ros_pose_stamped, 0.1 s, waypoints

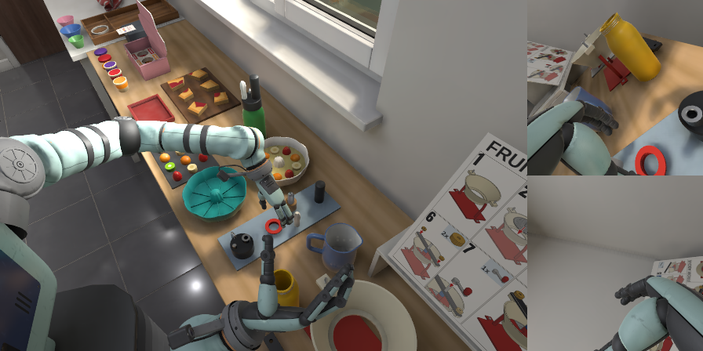R 467 -11 1222, 47 60 65, 77 -64 4, 81, tips 13 -10 103, 18 89 104, 3 90 105. L 483 286 879, 1 -3 -100, -50 87 -3, 63, tips 13 -2 104, 18 -77 105, 3 -77 105. Base. Camera 407 -190 1594, 8 65 -76, 98 -21 -7
right_pose: {position: {x: 0.4671, y: -0.0113, z: 1.2217}, orientation: {x: -0.372, y: -0.195, z: -0.826, w: 0.376}}
right_gripper: {position: 0.0806}
right_thumb: {thumb_x: 0.0127, thumb_y: -0.0104, thumb_z: 0.1033}
right_index: {index_x: 0.0178, index_y: 0.0890, index_z: 0.1043}
right_middle: {middle_x: 0.0034, middle_y: 0.0897, middle_z: 0.1053}
left_pose: {position: {x: 0.4826, y: 0.2860, z: 0.8791}, orientation: {x: -0.259, y: 0.966, z: -0.014, w: 0.002}}
left_gripper: {position: 0.0626}
left_thumb: {thumb_x: 0.0129, thumb_y: -0.0017, thumb_z: 0.1044}
left_index: {index_x: 0.0178, index_y: -0.0768, index_z: 0.1052}
left_middle: {middle_x: 0.0035, middle_y: -0.0770, middle_z: 0.1051}
base: {forward: 0.0000, left: 0.0000, turn_left: 0.000}

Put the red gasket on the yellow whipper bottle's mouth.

right_pose: {position: {x: 0.4647, y: -0.0008, z: 1.1748}, orientation: {x: -0.459, y: -0.143, z: -0.819, w: 0.312}}
right_thumb: {thumb_x: 0.0126, thumb_y: -0.0103, thumb_z: 0.1033}
right_middle: {middle_x: 0.0034, middle_y: 0.0896, middle_z: 0.1053}
left_pose: {position: {x: 0.4828, y: 0.2865, z: 0.8773}, orientation: {x: -0.260, y: 0.966, z: -0.013, w: 0.002}}
left_gripper: {position: 0.0620}
left_thumb: {thumb_x: 0.0130, thumb_y: -0.0022, thumb_z: 0.1040}
left_index: {index_x: 0.0177, index_y: -0.0767, index_z: 0.1049}
left_middle: {middle_x: 0.0035, middle_y: -0.0772, middle_z: 0.1051}
base: {forward: -0.0001, left: 0.0004, turn_left: -0.001}
